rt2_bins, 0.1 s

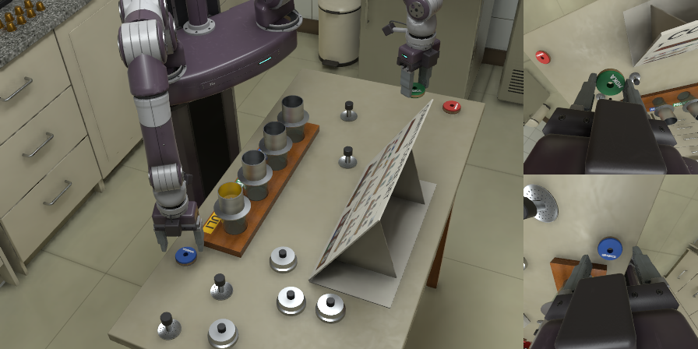R 398 -368 53, -1 0 -100, -63 -78 0, 76. L 482 291 241, 1 0 -100, 0 -100 0, 50. Base. Camera 1329 -721 1137, -62 40 -67, 59 81 -7

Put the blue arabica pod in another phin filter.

0 128 128 127 128 128 128 49 111 120 126 128 128 128 135 128 128 128
